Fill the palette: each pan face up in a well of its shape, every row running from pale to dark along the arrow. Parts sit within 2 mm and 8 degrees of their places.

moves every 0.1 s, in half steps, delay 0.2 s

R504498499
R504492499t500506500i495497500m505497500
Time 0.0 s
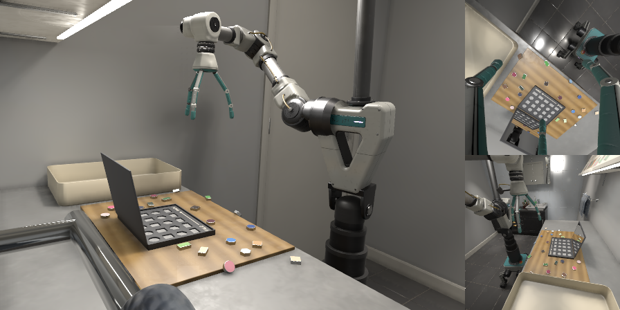C511 R478523542500600500569500427175t500404700i583548700m417548700e526453617

R504482499t500512500i490494500m510494500e490510506
R502472500t500512500i490494500m510494500e486514507
R504468501t500511500i491495500m509495500e484518509
R502474500t500511500i490495500m510495500e487514505
Rt500511500i491495500m509495500e489512504
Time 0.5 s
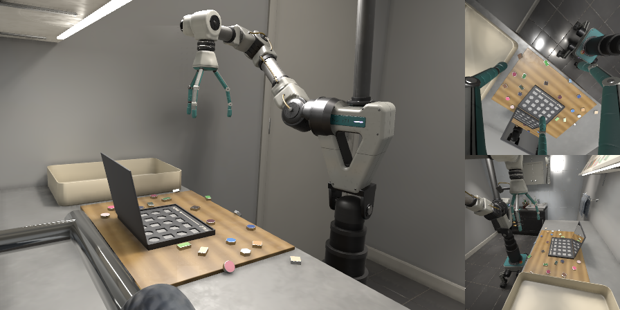C511 R478520542500600500569500427154t500417700i572542700m428542700e525454618

Rt500511500i491495500m509495500
Rt500511500i491494500m509494500
R504496499t500511500i491494500m509494500
Rt500511500i490494500m510494500
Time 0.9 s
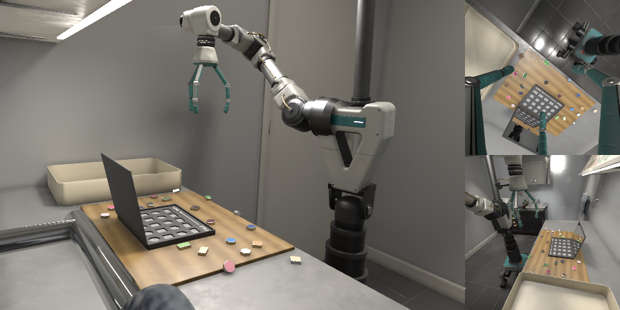C511 R478518542500600500569500427126t500432700i560535700m440535700e524455618

Rt500511500i490495500m510495500
Rt500511500i490495500m510495500
R504496499t500512500i490494500m510494500
R506494499t500512500i490494500m510494500
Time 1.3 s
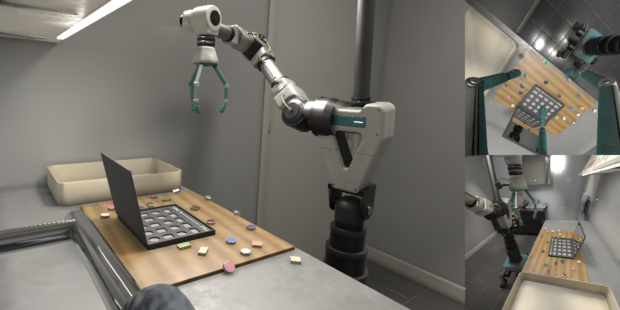C511 R478518542500600500569500427096t500447700i548528700m452528700e524455618

Rt500512500i490494500m510494500
Rt500512500i489494500m511494500
Rt500512500i489494500m511494500
Rt500513500i489494500m511494500
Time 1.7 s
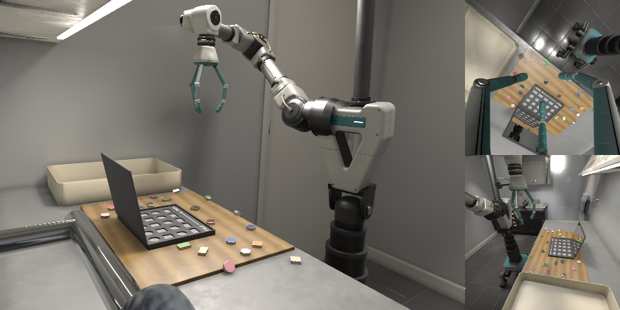C511 R478517542500600500569500427066t500463700i535520700m465520700e525455618

Rt500506500i490494500m510494500
Rt500505500i495497500m505497500
Rt500503499i498499499m502499499
Rt500507498i494496498m506496498 B502505494
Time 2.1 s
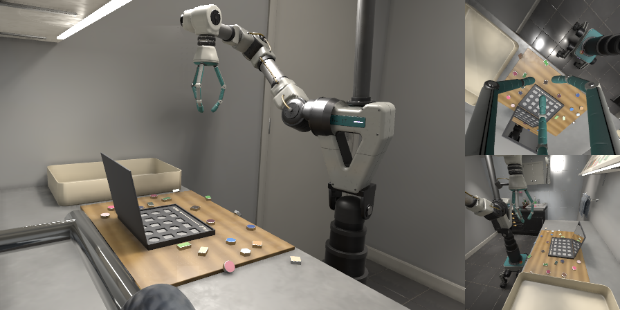C511 R478517542500600500569500427036t500476700i521512700m479513700e525455618

Rt500501500i498499500m502499500 B507517481
Rt500498501 B513531465
Ri502501501m498501501 B517540455
B517540455
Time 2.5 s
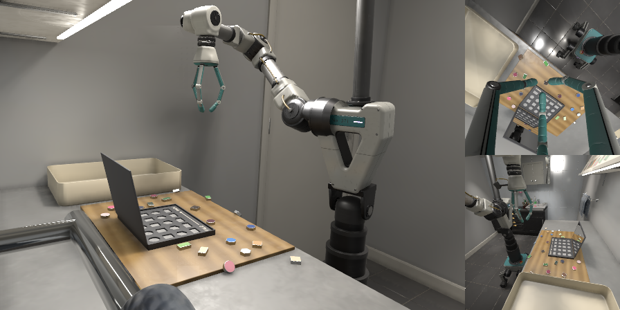C511 R479518544501600499566499425028t500480699i518510699m482510699e532454615

B513531465
B507516481
hold
hold
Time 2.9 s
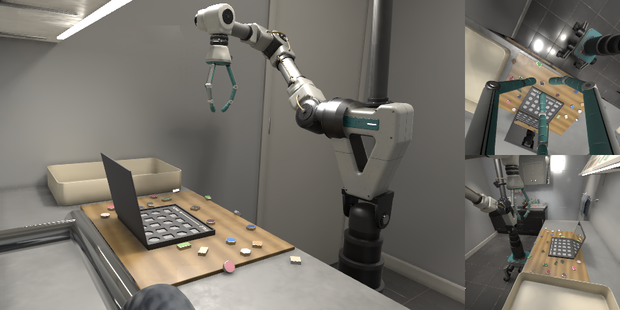C511 R490516539500600501556501417031t500478700i519511700m481511700e547455608

hold
hold
hold
hold
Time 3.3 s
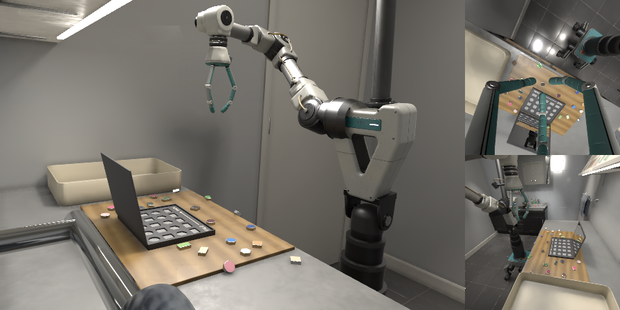C511 R487518543501600499556499417031t500478700i519511700m481511700e545456610

hold
hold
hold
hold
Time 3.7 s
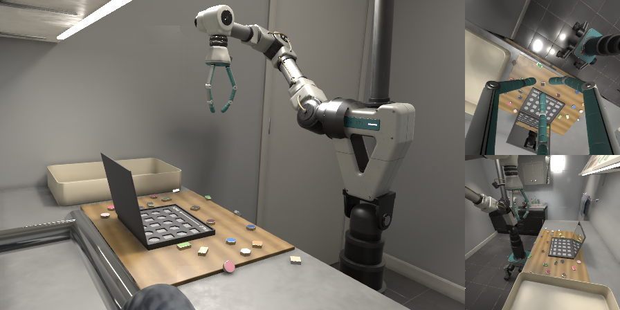C511 R488517542500600500556500417031t500478700i519511700m481511700e546455609

hold
R505498497
R508498493496496499500e499506506
R513500487491494496500e502508509
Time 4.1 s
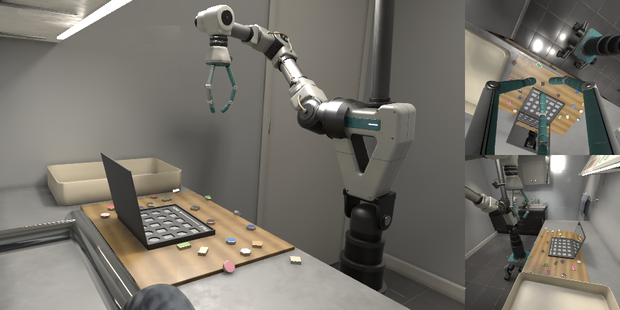C511 R488517542500600500556500417031t500478700i519511700m481511700e546455609

R518502482485490495500e505512513
R524502475479486493500e506516518
R526502467475482492500e510518521
R531500462469480491500e511520523
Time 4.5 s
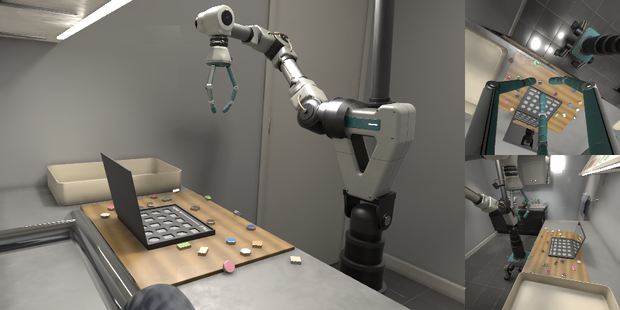C511 R490518539503600495559494420031t500478700i519511700m481511700e547456610

R533496454461478491500e513524525
R536490447455476492500e516528530
R537482443448474493500e517532533
R537474436442474493500e519534535
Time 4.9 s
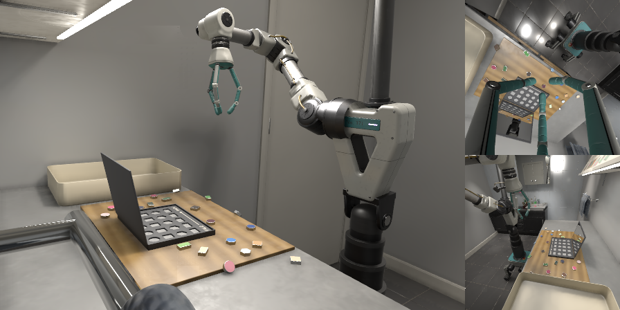C511 R495518532509597478567478429031t500478700i519511700m481511700e550458614

R533464434435476496500e520540537
R527452434429480498500e522544540
R518440436423484503500e523548542
R507428442421488507500e523552542
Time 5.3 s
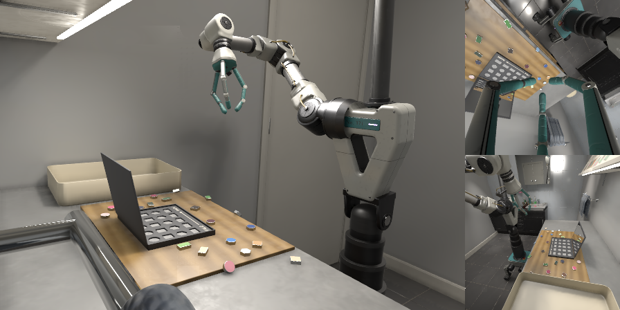C511 R501513520518585450575455451031t500478700i519511700m481511700e553463619

R493418449416496510500e521556542
R476412460413504512500e521562542
R459410474413512512500e521566542
R440412493415522512500e520568539
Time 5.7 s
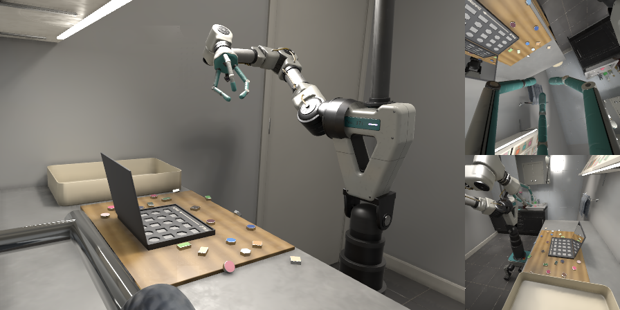C511 R502500508520556419579442479031t500478700i519511700m481511700e557471625

R422422511419532513500e520572539
R408436529427540515500e522572538
R400456543437546517500e523570534
R400476554449552519500e526566528
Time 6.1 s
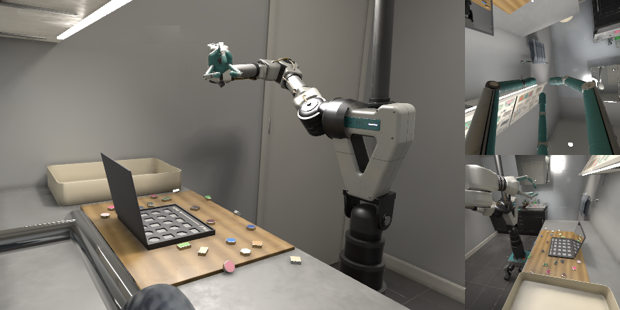C511 R490483506507514401581442498031t500478700i519511700m481511700e560481631

R401500560459554518500e527564526
R406526563470556514500e527564525
R412554562481556510500e526564522
R422584556493554505500e526566520
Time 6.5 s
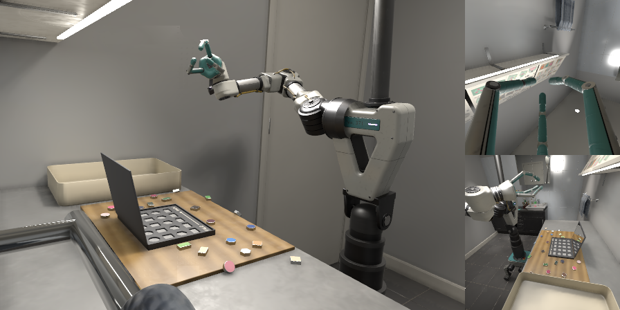C511 R472478515480484403585448491031t500478700i519511700m481511700e564492636

R437612545502550498500e525566518
R451638520516542493500
R461660471538526494500
R468668421563510502500
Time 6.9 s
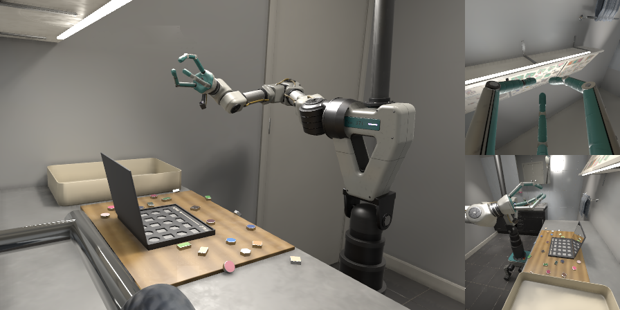C511 R457491524454479414581449469031t500478700i519511700m481511700e567503639

R478664388580494510500
R488654379589484516500e375532474
R500644387589478516500e376522468
R505630411581478506500e385522464
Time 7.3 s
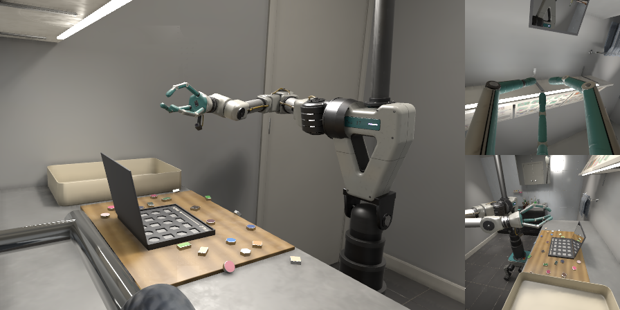C511 R451520513450505414580464451031t500478700i519511700m481511700e553512637

R508616444569486487500e405522467
R509598479556498467500e425520471
R513584505547508455500e437520472
R518570520544514450500
